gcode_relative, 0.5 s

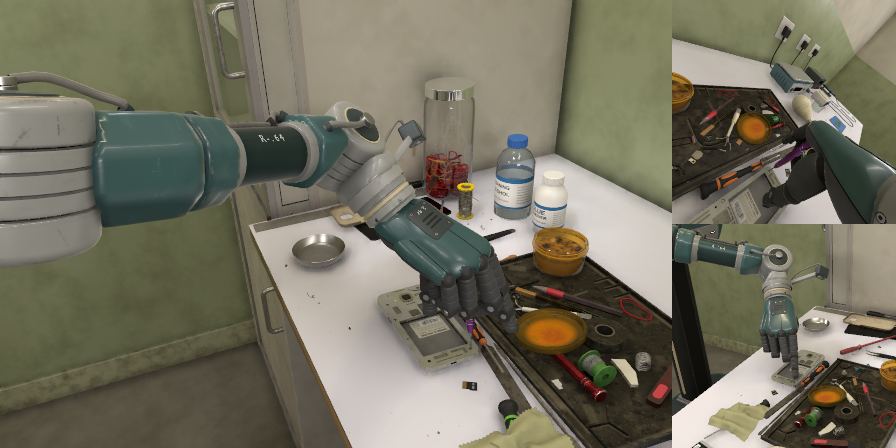R 662 -336 55, 14 -10 -99, 51 -84 16, 53, tips 15 2 126, 21 95 127, 5 46 96, -10 40 66, -21 39 60. Camera 398 -757 447, 26 83 -49, 94 -33 -8

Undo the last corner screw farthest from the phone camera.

G91 G1 X0.1 Y0.2 Z0.0 A0.0 B0.0 C0.0 S69.7
M100 (thumb) 0.0 -3.4 -1.1
M100 (index) -2.8 2.8 -1.8
M100 (middle) 1.2 -2.0 -11.1
